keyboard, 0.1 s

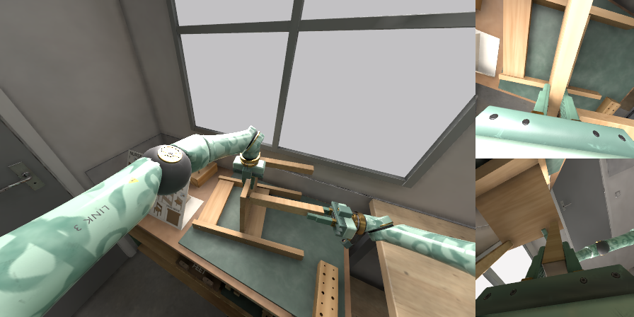R 250 474 332, -96 0 29, -28 -16 -94, 32. L 42 464 451, 0 100 2, 96 0 -29, 20. Base. Head 3 36. Camera 735, 0 59 81, 100 0 0

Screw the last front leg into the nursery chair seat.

R> i5 l1 x32 L> x20
